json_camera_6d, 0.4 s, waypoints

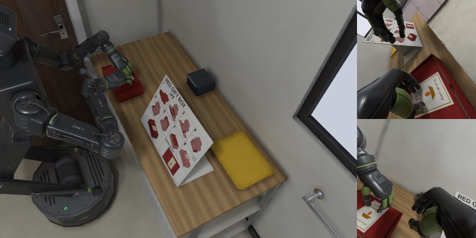R -273 -185 1402, 20 14 97, 73 -68 -5, 18, tips 15 30 124, 21 63 125, 4 63 126, -13 64 121, -27 66 109. L -304 -245 1562, 17 47 87, -64 -62 46, 29, tips 15 -25 124, 21 -70 126, 4 -68 125, -13 -69 121, -28 -71 109. Base. Camera 1188, 3 -61 -79
{"right": {"position": [-0.273, -0.185, 1.402], "rotation": [-0.652, -0.721, 0.235, 0.732, -0.679, -0.052], "gripper": 0.018, "thumb": [0.015, 0.030, 0.124], "index": [0.021, 0.063, 0.125], "middle": [0.004, 0.063, 0.126], "ring": [-0.013, 0.064, 0.121], "little": [-0.027, 0.066, 0.109]}, "left": {"position": [-0.304, -0.245, 1.562], "rotation": [-0.753, 0.631, -0.188, -0.635, -0.621, 0.459], "gripper": 0.029, "thumb": [0.015, -0.025, 0.124], "index": [0.021, -0.070, 0.126], "middle": [0.004, -0.068, 0.125], "ring": [-0.013, -0.069, 0.121], "little": [-0.028, -0.071, 0.109]}, "base": [0.000, 0.000, 0.000]}

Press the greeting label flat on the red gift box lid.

{"right": {"position": [-0.272, -0.185, 1.403], "rotation": [-0.652, -0.721, 0.235, 0.733, -0.679, -0.051], "gripper": 0.018, "thumb": [0.015, 0.031, 0.124], "index": [0.021, 0.062, 0.125], "middle": [0.004, 0.063, 0.126], "ring": [-0.013, 0.063, 0.121], "little": [-0.027, 0.066, 0.109]}, "left": {"position": [-0.304, -0.237, 1.572], "rotation": [-0.754, 0.629, -0.191, -0.635, -0.622, 0.459], "gripper": 0.029, "thumb": [0.015, -0.025, 0.124], "index": [0.021, -0.069, 0.126], "middle": [0.004, -0.069, 0.125], "ring": [-0.013, -0.069, 0.121], "little": [-0.028, -0.071, 0.109]}, "base": [0.001, -0.001, -0.001]}
